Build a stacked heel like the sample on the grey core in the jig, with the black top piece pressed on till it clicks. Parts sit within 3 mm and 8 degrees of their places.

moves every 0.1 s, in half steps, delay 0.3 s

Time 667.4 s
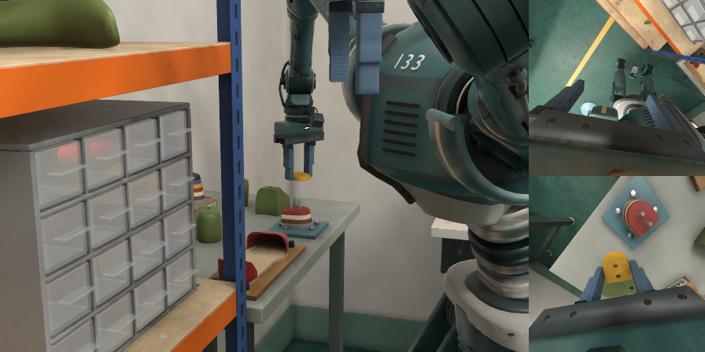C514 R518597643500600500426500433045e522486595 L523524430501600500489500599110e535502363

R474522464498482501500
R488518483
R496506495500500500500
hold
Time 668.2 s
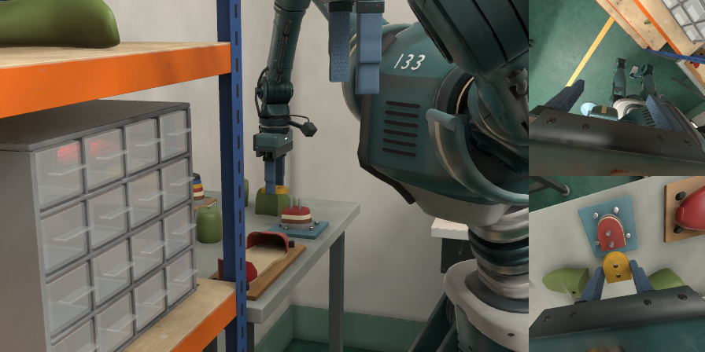C514 R506600627500600500465500406045e519481589 L523524430501600500489500599110e535502363

hold
R511502496
R523504493
R530504490
R534504489500498500500
R534504489
R529506491
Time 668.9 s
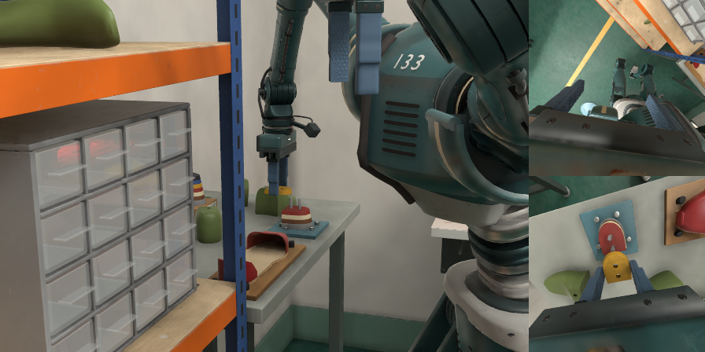C514 R508600626500600500465500406045e520481590 L523524430501600500489500599110e535502363

R518506492
R510504497
R506506498
R502508499
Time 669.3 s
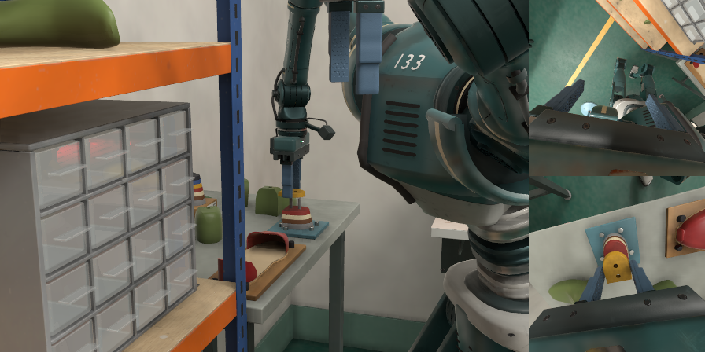C514 R515601624499600500466500406045e525479591 L523524430501600500489500599110e535502363

R500510500
R498510501
hold
R500502500
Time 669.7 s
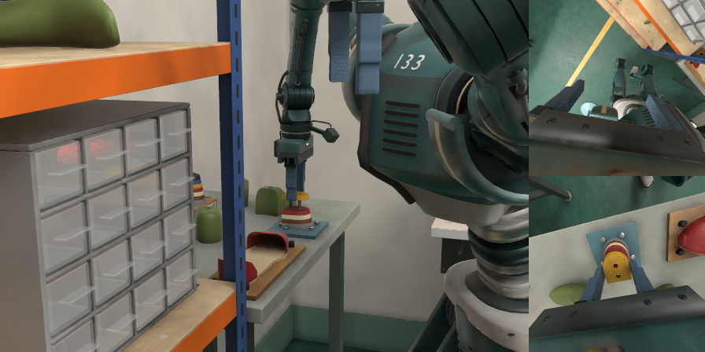C514 R517603623500600500466500406045e525480592 L523524430501600500489500599110e535502363

hold
hold
R500508500
R500518500
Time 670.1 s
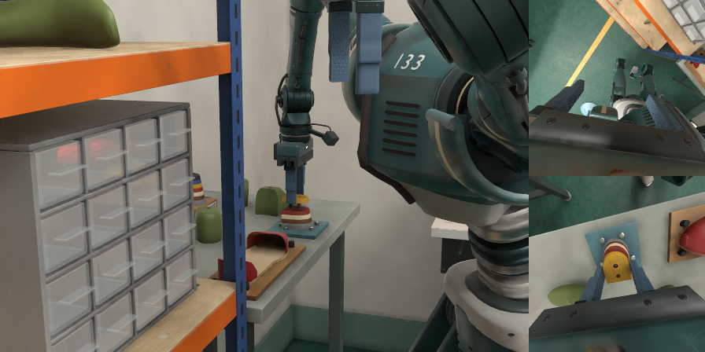C514 R517604624500600500466500406045e525481593 L523524430501600500489500599110e535502363

R498520501
R498516501
R500510500
R500508500
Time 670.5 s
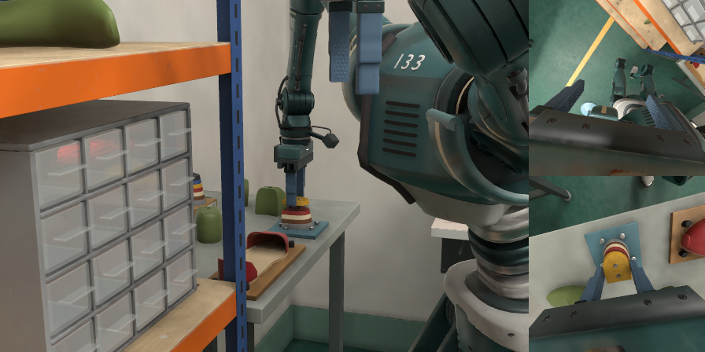C514 R517606623500600500466500406045e525482594 L523524430501600500489500599110e535502363

hold
hold
R498504501500500500520
hold
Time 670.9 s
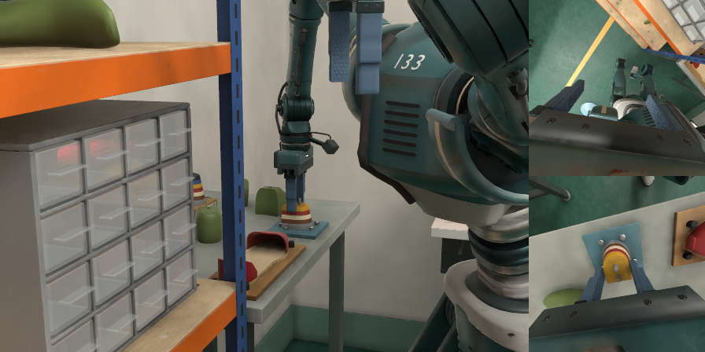C514 R517609623500600500466500406045e524484595 L523524430501600500489500599110e535502363

hold
hold
R500494500
R500472500500498500500
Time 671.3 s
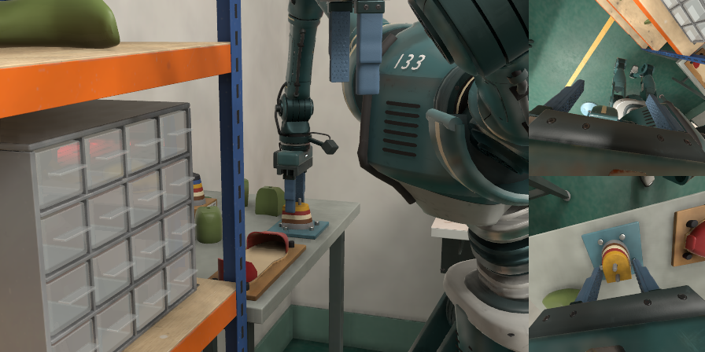C514 R516609623500600500466500406059e524484595 L523524430501600500489500599110e535502363

R498450501500492500500
R479444501500462500500
R460452500500432500500
R450472502500416500500
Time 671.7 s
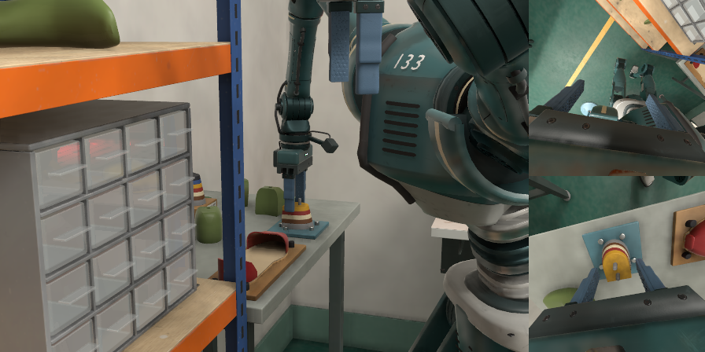C514 R516607624500600500466500406065e524483594 L523524430501600500489500599110e535502363

R448490502502410499500
R450500502502410499500
R452500501500410500500
R453500503501410502500
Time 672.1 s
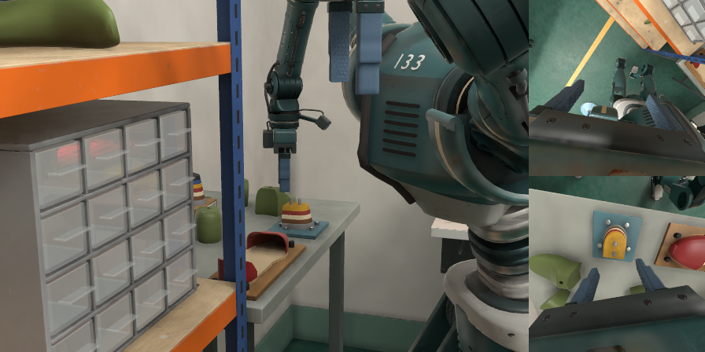C514 R509597624500600500510500401065e526477589 L523524430501600500489500599110e535502363

R451500504501410502500e515518527
R450500502500410500500
R450500502502410499500
R450500502503410501500
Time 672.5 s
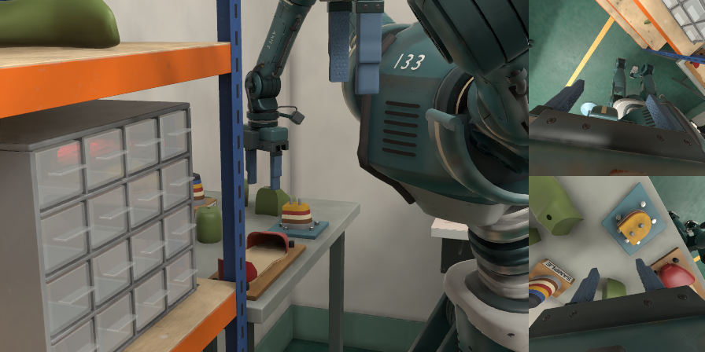C514 R498597624500600500572500431065e527480592 L523524430501600500489500599110e535502363

R453498503501410502500
R453498503500410500500
R450500502500410500500
R450500502501410502500
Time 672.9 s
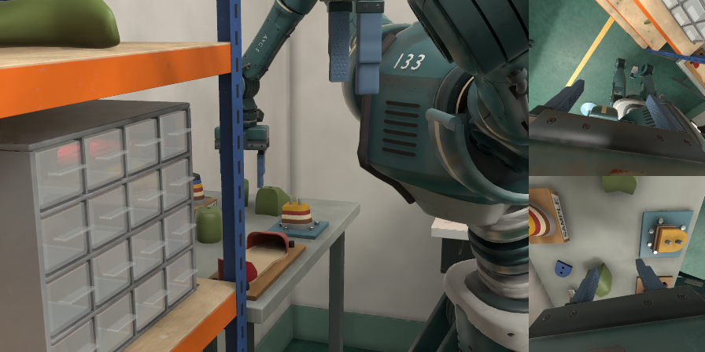C514 R487597625500600500600500494065e528485598 L523524430501600500489500599110e535502363

R450500502501410502500
R452500501502410499500
R453500503502410499500
R450500502501408502500
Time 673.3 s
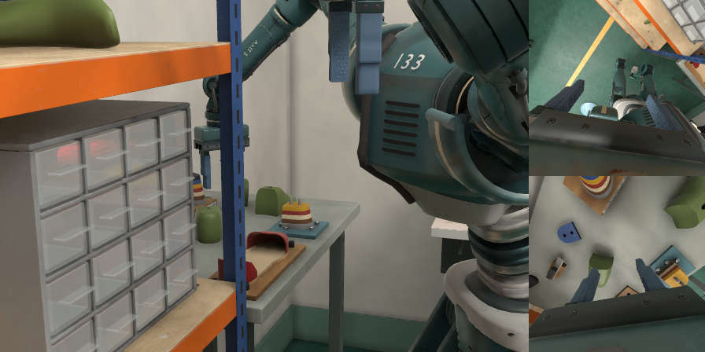C514 R476597625500600500580500559065e529493604 L523524430501600500489500599110e535502363

R450500502501408502500
R451500504500410500500
R448502502500410500500
R437508502501414502500
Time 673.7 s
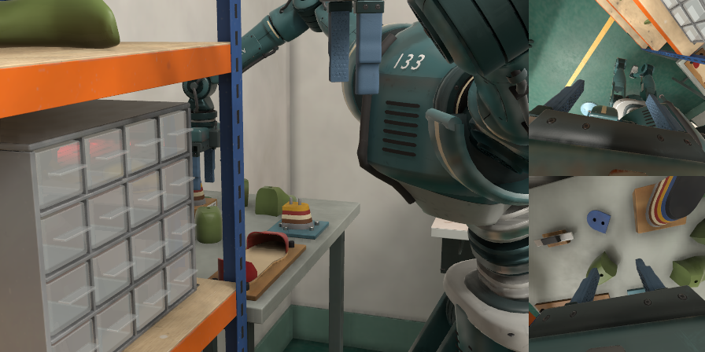C514 R465597625500600500523500597065e527502608 L523524430501600500489500599110e535502363

R431516502501424502500
R449530500501452502500
R473540500
R490528501501498502500
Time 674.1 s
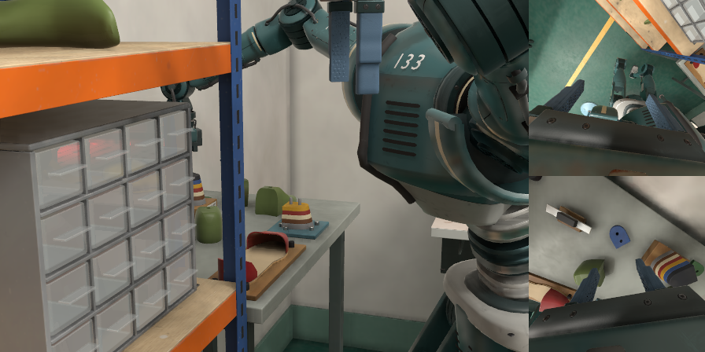C514 R453597626500600500457500590065e518510607 L523524430501600500489500599110e535502363

hold
hold
hold
hold
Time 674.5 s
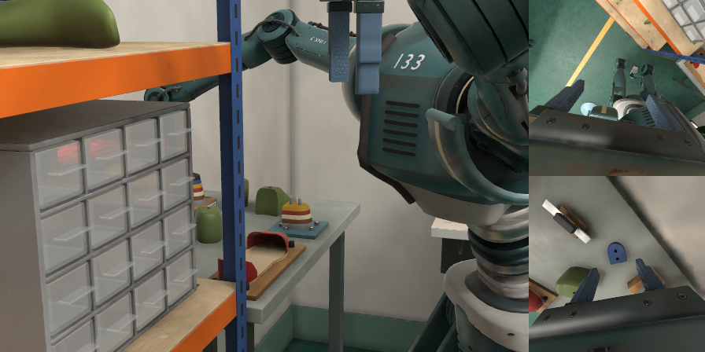C514 R446604626500600500438500579065e510516604 L523524430501600500489500599110e535502363

R501520496500500500514
R503538491
R501542491
R500538494e482510489
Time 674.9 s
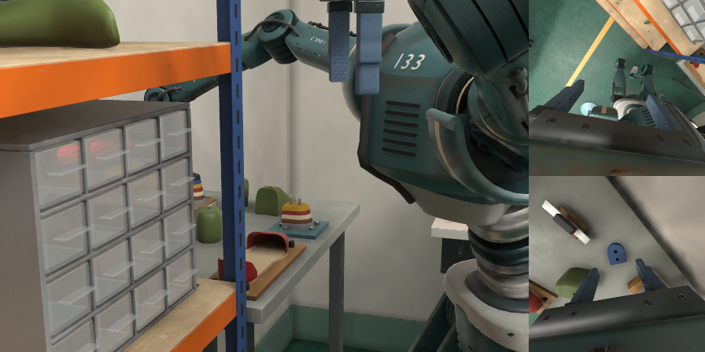C514 R446604626500600500439500579065e510516604 L523524430501600500489500599110e535502363

R502538493497500499500e462496468
R501526497500500500500e452484457
Re471484469
hold
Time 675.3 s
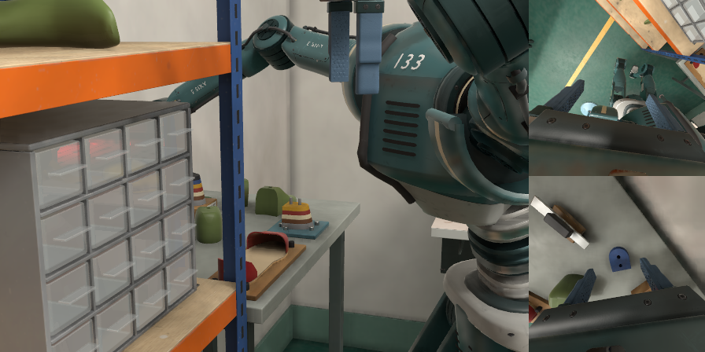C514 R446613625500600500439500579079e507519602 L523524430501600500489500599110e535502363

R501500502
hold
hold
hold
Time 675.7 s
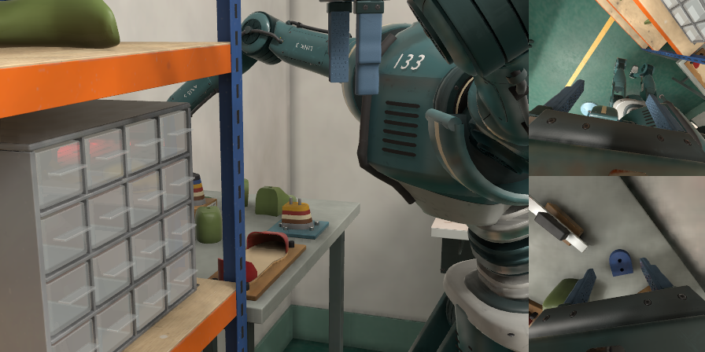C514 R446616624500600500439500579079e501516596 L523524430501600500489500599110e535502363

R506500504500502500500 B500500502
R511500509 B500500505
R515500514500504500500 B500500508
R521500518500504500500 B500500510
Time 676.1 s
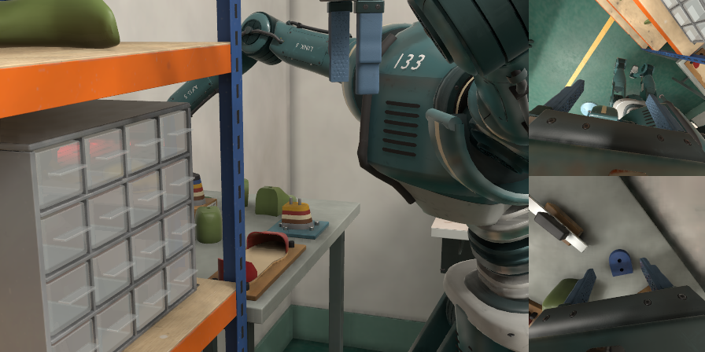C514 R446616624500600500439500579079e501517596 L523524430501600500489500599110e535502363

R526500523500506500500 B500500513
R530500528500506500500 B500500515
R535500531500506500500 B500500518
R538502534500508500500 B500500519
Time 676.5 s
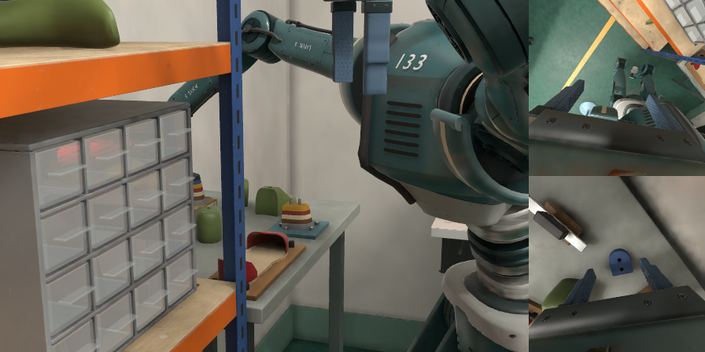C514 R447616625500600500439500579079e500516597 L524524429501600500486500599110e538502362

R541500535500508500500 B500500520
R543500536500508500500 B500500521
R544500538500510500500 B500500523
R544502538499510498500 B500500523
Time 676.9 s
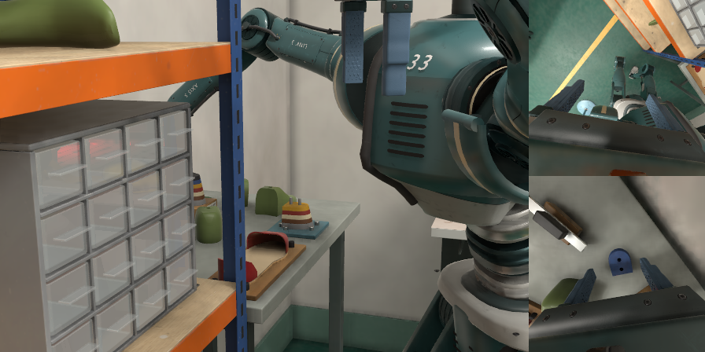C514 R447616625499600500439500579079e500515597 L527524426501600500481500598110e545502361

R544502538499508498500 B500500522
R544500538500508500500 B500500522
R542500537500508500500 B500500521
R538500534500508500500 B500500520
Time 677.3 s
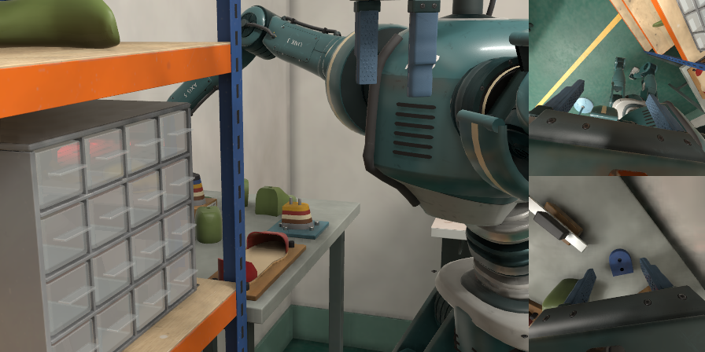C514 R447616625500600500439500579079e499514598 L532524423501600501474500597110e553502359

R536502532502508499500 B500500518
R532502527502506499500 B500500517
R527500525500506500500 B500500515
R523500520500506500500 B500500512
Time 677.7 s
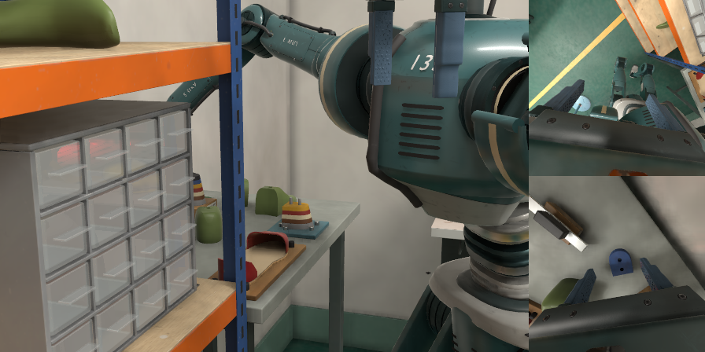C514 R447616625499600500439500579079e498513598 L536524421501600501468500595110e562502358

R520500517 B500500509
R514500512500502500500 B500500507
R506500506
B500500501
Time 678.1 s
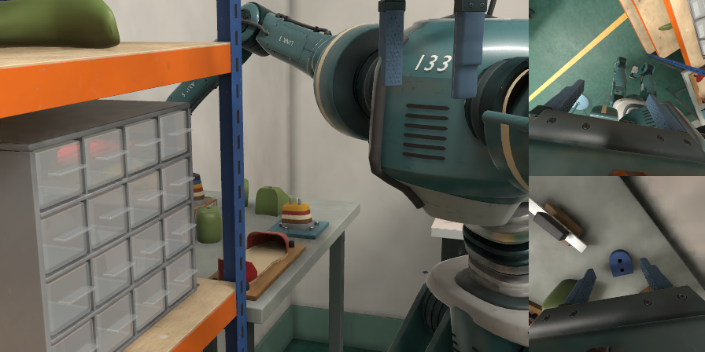C514 R446616624499600500439499579079e497512596 L539524419501600501464500593110e568502358

hold
hold
R502508499
R504518499
R502522499
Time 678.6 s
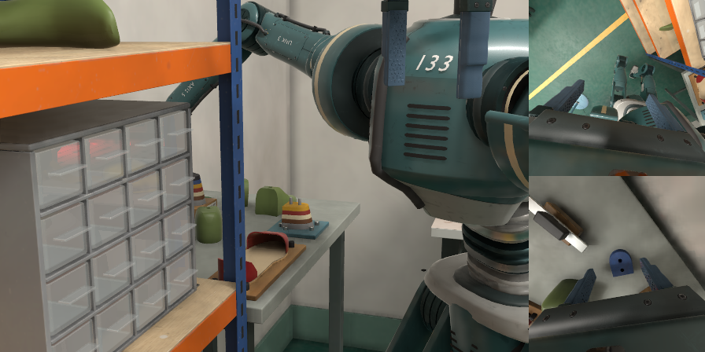C514 R446616624499600500439499579079e496512596 L539524419501600501463500593110e569502358

R500518500
R499512498
R499506498499500498500
hold
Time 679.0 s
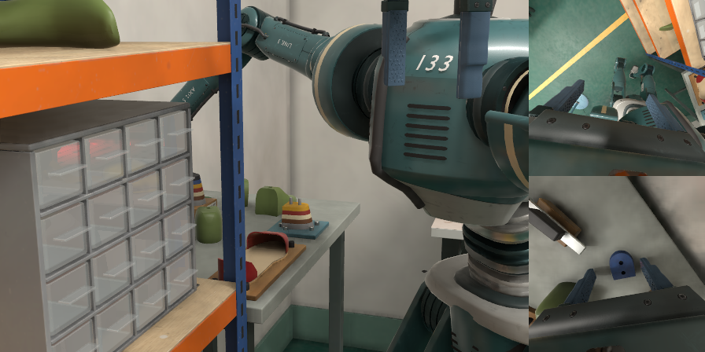C514 R447620624499600500439499579079e496514597 L539524419501600501463500593110e569502358

hold
hold
R500500500500500500460
R500500500500500500460
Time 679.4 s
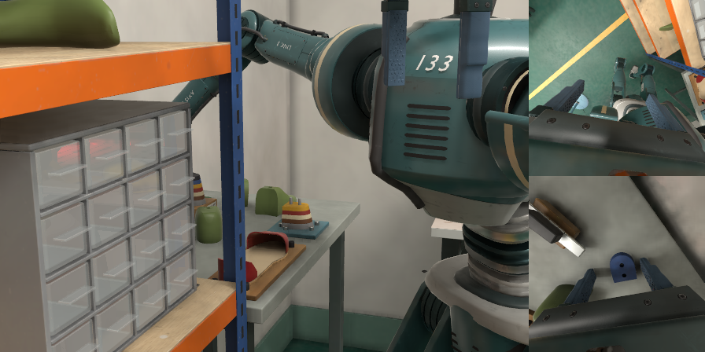C514 R447621624500600500439500579079e496516597 L539524419501600501463500593110e569502358

R501500502500500500460
R500500500500500500462
R500500500
hold
hold
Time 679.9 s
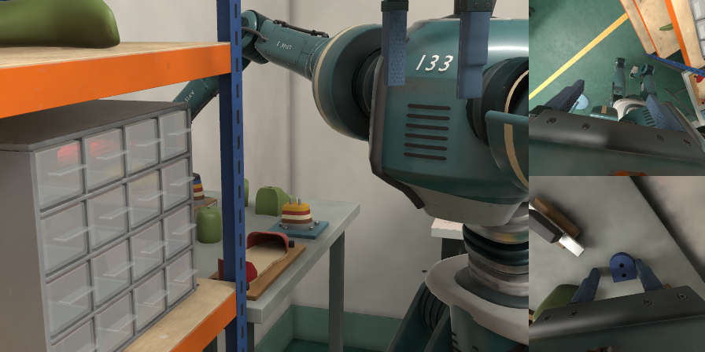C514 R447621624500600500439500579059e496516597 L539524419501600501463500593110e569502358

hold
R500488500
R500464500
R500434500
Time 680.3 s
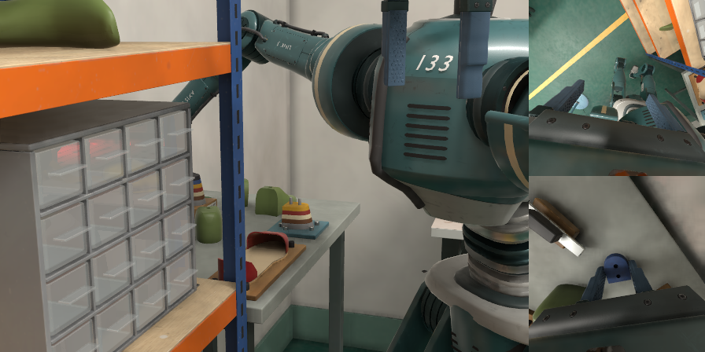C514 R447621624500600500439500579042e496516597 L539524419501600501463500593110e569502358

R502408499
R502406499
R502426499
R502458499
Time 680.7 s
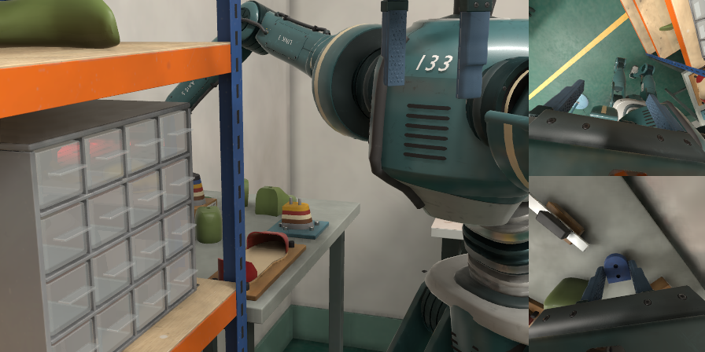C514 R447613624500600500439500579042e497510596 L539524419501600501463500593110e569502358

R500484500
hold
hold
hold
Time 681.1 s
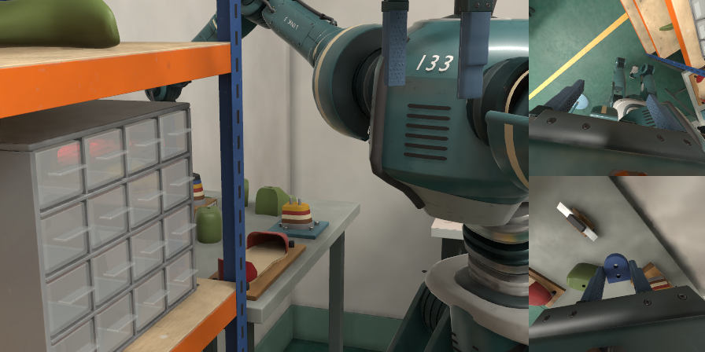C514 R447597624500600500439500579042e500499593 L539524419501600501463500593110e569502358

R524500503501520502500e504482492
R546500504500544500500
R549498503500566500500
R544500500498582501500
